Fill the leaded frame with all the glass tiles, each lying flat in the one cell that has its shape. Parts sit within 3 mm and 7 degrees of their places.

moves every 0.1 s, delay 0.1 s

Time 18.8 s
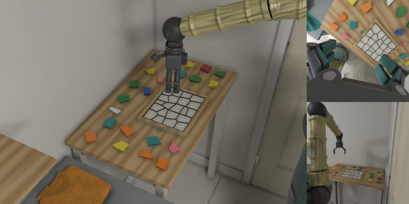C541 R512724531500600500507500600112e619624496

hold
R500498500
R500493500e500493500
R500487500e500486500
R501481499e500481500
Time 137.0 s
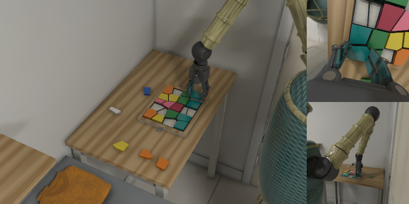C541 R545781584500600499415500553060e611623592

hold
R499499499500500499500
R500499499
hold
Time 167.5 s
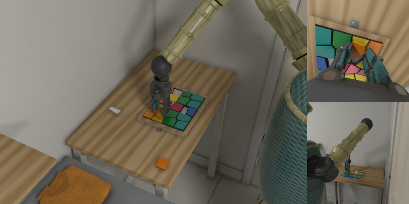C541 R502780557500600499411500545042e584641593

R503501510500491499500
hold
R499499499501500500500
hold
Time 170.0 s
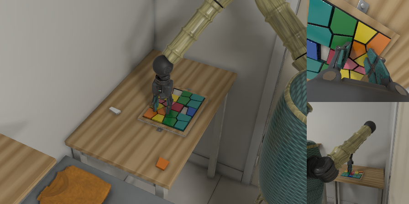C541 R503785563500600500405500531049e585646598

R491489500500502500500
R481491501500505500500
R468494502500508500500
R458496502500510500500e476511490
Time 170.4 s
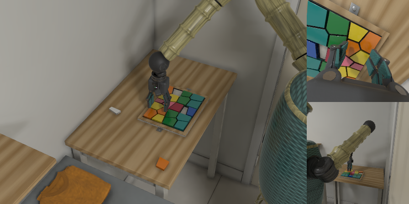C541 R497780564500600500407500536064e585645597

R451498502500512500500e470516488
R446500504500513500500e466518484
R444504504500513500500e463522482
R443506503501514501500e463525481
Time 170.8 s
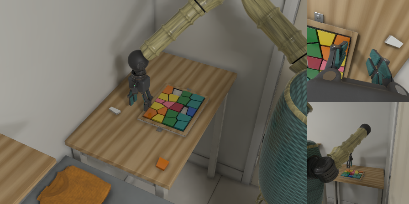C541 R475780565501600499415501553064e572651591

R448507503501513501500
R455507503500511501500
R466505502500508501500
R476503501501506501500
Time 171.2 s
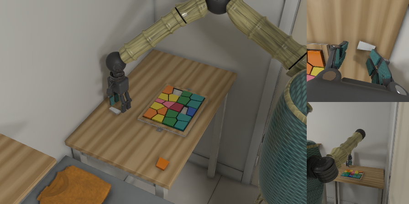C541 R454783567501600499426502567064e557663583

R488502501
R497500500
hold
hold
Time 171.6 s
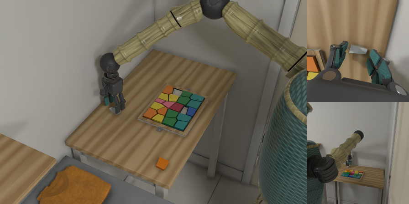C541 R449784567501600500429501570064e553666580

hold
R500504500500501500500
R500509500
R500510500
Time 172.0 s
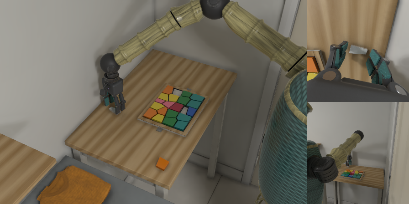C541 R449785567500600500429500571064e552666580

R500509500
R500506500
hold
R500500500
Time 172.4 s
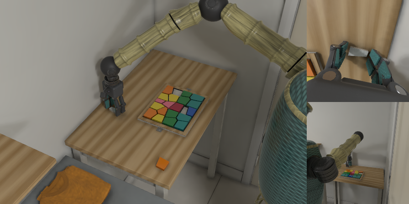C541 R449788567501600500429501571064e551669580

R500500499500500500486
hold
hold
hold
hold
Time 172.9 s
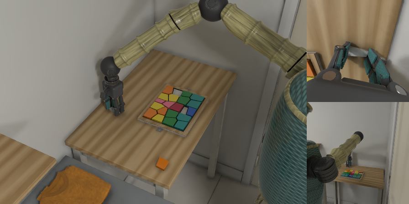C541 R449788567501600500429501571051e551669579

hold
R500490500
R502481500
R509479499500504500500e511484504
R519484499500508500500
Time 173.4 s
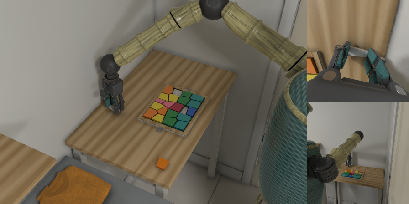C541 R449784567500600500429500571051e553666579

R529487500500513500500
R538490498500518500500
R547492497500522500500
R554495497500525500500e529463501
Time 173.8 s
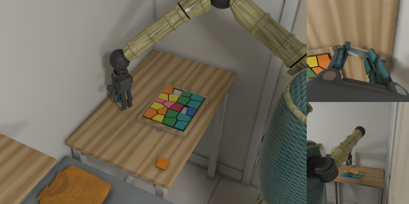C541 R461779566500600500444500583051e561654581

R560498497499527499500
R563500498499528499500
R564500498500529499500
R562501496500529499500
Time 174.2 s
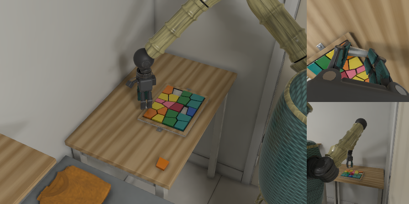C541 R487778566500600500482500598051e574637580

R561504496500528499500e520469483
R557506498500526499500
R550506499499523499500
R542505498500520499500
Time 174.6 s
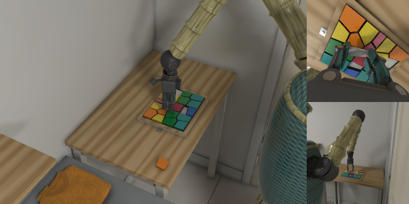C541 R514779564499600500524500597051e582622572

R532504498500515499500
R522503498500510499500
R511502500500505499500
hold
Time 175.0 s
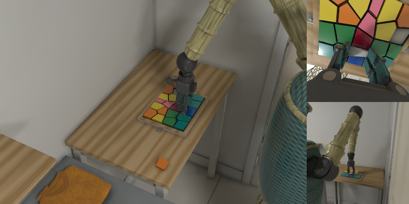C541 R527781564500600500545500589051e585617566

hold
R500499499
hold
hold
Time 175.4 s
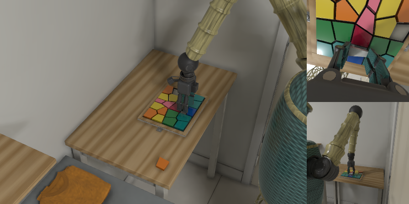C541 R529781564501600500547500588051e585617565

hold
R500504500
R500507500500501500500
R500507499
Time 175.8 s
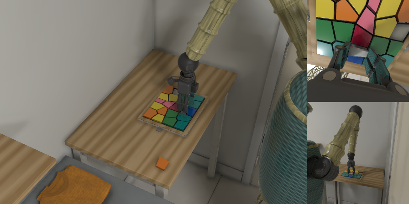C541 R529782564501600500547500588051e585617565

R499505499
R500504500
R500503500
hold
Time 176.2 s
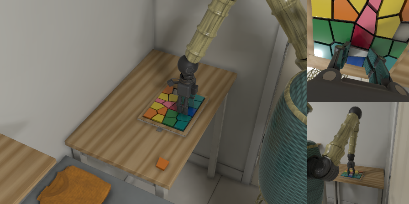C541 R529784564501600500548500588051e582618565

R500500499500500500506
hold
R500500500
hold
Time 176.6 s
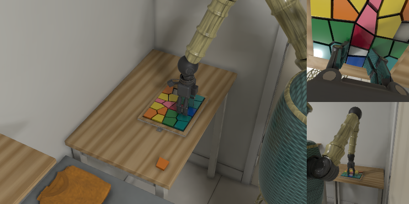C541 R529785564501600500548500588057e582619565

hold
hold
R500494499
R500488498
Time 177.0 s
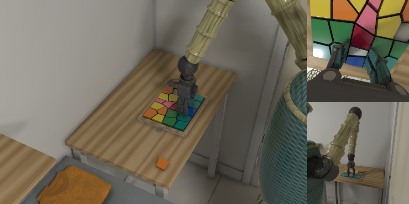C541 R529785564501600500548500588057e582619565

R498487492
R494489483
R489492472500501500500e493495483
R486494462500502500500e488496477
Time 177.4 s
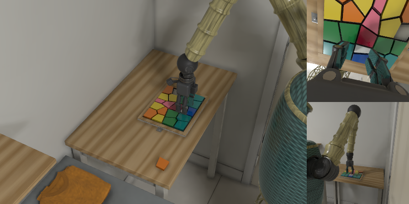C541 R527779559500600500548500588057e584615562

R484496454500502500500
R481498449500502500500
R479499444500502500500
R478499441499502500500
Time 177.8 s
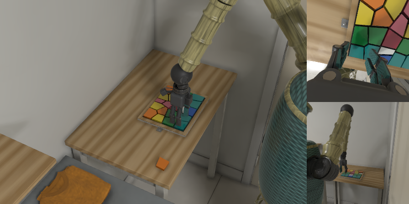C541 R520778538501600500551499586057e576614548

R478501440499502500500e480504462
R478503441500503500500e479506461
R479506443e480508462
R481507447499502501500e482510471
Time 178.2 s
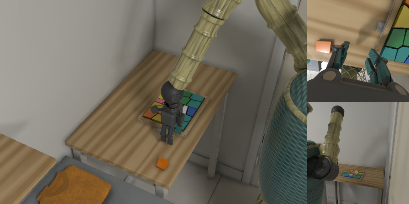C541 R510779511501600501554499584057e567615529

R486506461e486510488
R490504476499501500500e490509500
R492504481499501500500e492509504
R493505481e492509505
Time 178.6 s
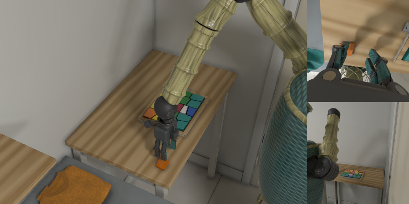C541 R505782496501600501556499583057e560619520

R492504480499501501500e492509504
R493503483e492508503
R497502490e495505503
R499500497500500500500e498502502
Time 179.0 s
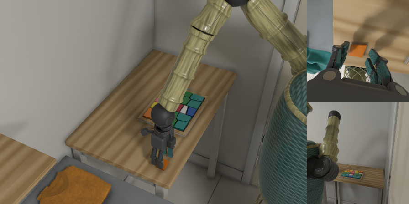C541 R502783488501600500557500582057e556623521

Re500501501
hold
hold
R500500500
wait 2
R500505500
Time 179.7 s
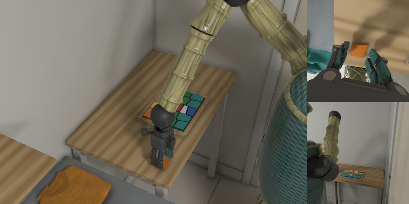C541 R502783487501600500557500582057e556624522

R500509500
R500510500e494507501
R500508500e494507505
R500505500e496505506
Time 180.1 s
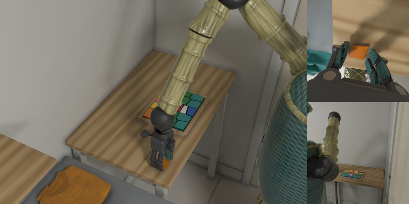C541 R502786487501600500557500582057e554626521

R500502500e498504506
Re499502505
hold
hold
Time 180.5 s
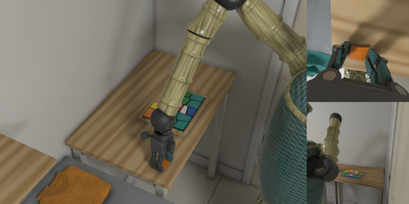C541 R502788487501600500557500582057e553628524

R500501500500501500487
hold
hold
hold
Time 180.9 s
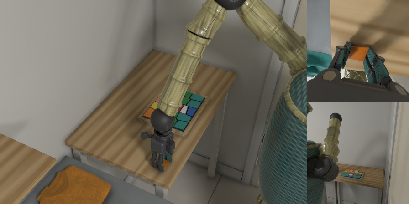C541 R502788487501600500558500582046e553628524

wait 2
R501490500
R501480501
R502479507
R503482514500499500500
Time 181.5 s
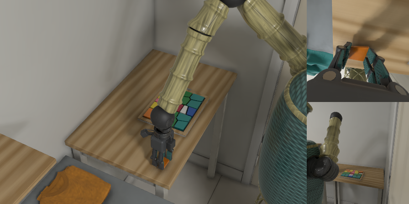C541 R502784488501600500558500582046e555625525

R504487523e514493524
R506490531500499500500e514495529
R508493539500499500500
R509495545500498500500
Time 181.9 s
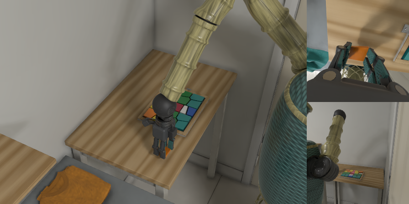C541 R504778497500600500557500582046e562621535

R510498549
R510500554501498500500e519501539
R511500559501498500500
R512500561500498499500
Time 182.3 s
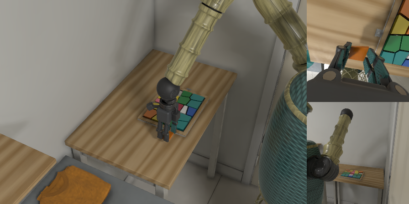C541 R507776519500600500554500584046e570620551

R512499562
R511499561501498500500e527506541
R512499561501498500500e529507541
R512500561501498500500e529508538
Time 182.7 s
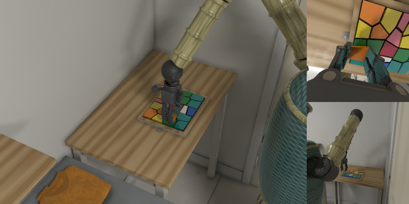C541 R513776546501600499552500585046e581623571

R511501560501498500500e527510535
R510502555e525511531
R509504550501499500500
R508506546501498500500
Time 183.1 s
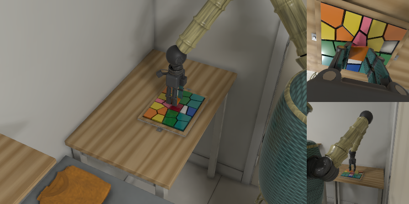C541 R518777573500600499550500587046e594628588

R507507540
R506506534e513512518
R505504525501499500500
R503503518
